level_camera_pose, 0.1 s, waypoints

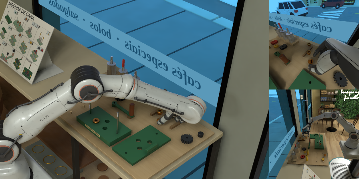R 182 1124 1424, -50 82 29, 51 0 86, 25, tips 21 35 177, 22 100 178, 9 61 105, -14 57 94, -30 56 85. Base. Camera 1176, 3 57 82, 100 -5 0
R546781606450582529551500586025t500500500i500500500m500500500r500500500l500500500 B500500500

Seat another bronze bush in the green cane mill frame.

R545782606450582529550500587019t500503500i500497500l501500500 B501500499
